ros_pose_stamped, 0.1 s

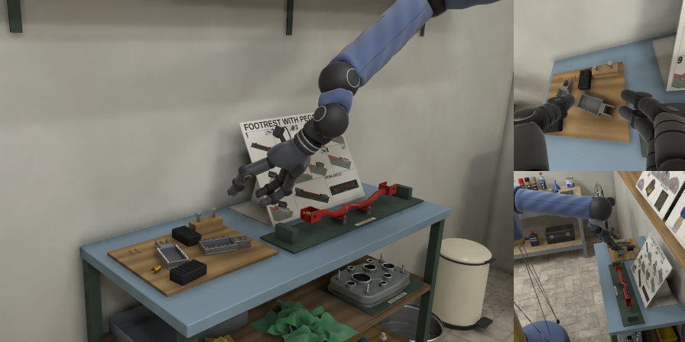R 786 -162 976, 68 6 -73, -31 -88 -36, 74, tips 0 -52 177, 15 44 178, -15 44 178. Camera 231 864 1370, 45 -85 -28, -88 -48 3
pose: {position: {x: 0.7856, y: -0.1617, z: 0.9761}, orientation: {x: -0.905, y: 0.217, z: -0.346, w: 0.117}}
gripper: {position: 0.0739}
thumb: {thumb_x: 0.0000, thumb_y: -0.0523, thumb_z: 0.1769}
index: {index_x: 0.0152, index_y: 0.0442, index_z: 0.1779}
middle: {middle_x: -0.0152, middle_y: 0.0440, middle_z: 0.1782}

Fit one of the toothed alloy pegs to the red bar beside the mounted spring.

pose: {position: {x: 0.8118, y: -0.1072, z: 0.9703}, orientation: {x: -0.904, y: 0.238, z: -0.321, w: 0.151}}
gripper: {position: 0.0665}
thumb: {thumb_x: 0.0000, thumb_y: -0.0492, thumb_z: 0.1769}
index: {index_x: 0.0152, index_y: 0.0412, index_z: 0.1779}
middle: {middle_x: -0.0152, middle_y: 0.0400, middle_z: 0.1782}
